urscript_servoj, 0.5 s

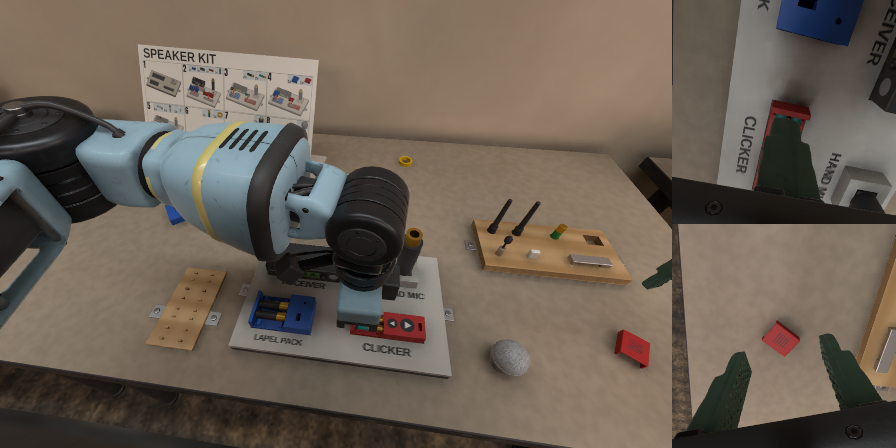R joints 122 77 -82 119 -85 98 -69, 419 -388 154, 0 0 -100, 93 36 0, 56. L joints 120 15 -95 112 88 -85 8, 393 4 76, 0 0 -100, 100 1 0, 0. Torso joints 361. Base. Camera 207 10 480, 66 9 -75, 13 -99 0
servoj([2.1230, 1.3494, -1.4380, 2.0801, -1.4901, 1.7033, -1.1988]) # right
rq_move(126) # right
servoj([2.1031, 0.2675, -1.6607, 1.9627, 1.5374, -1.4916, 0.1341]) # left
rq_move(255) # left
set_torso([0.361])
set_base([0.000, 0.000, 0.0000])

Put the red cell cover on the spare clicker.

servoj([1.9648, 1.4156, -1.5636, 1.9922, -1.6403, 1.4610, -1.9535]) # right
servoj([2.2079, 0.6650, -1.5798, 2.1727, 1.6707, -1.5764, -0.0550]) # left
set_base([0.000, 0.000, 0.0003])
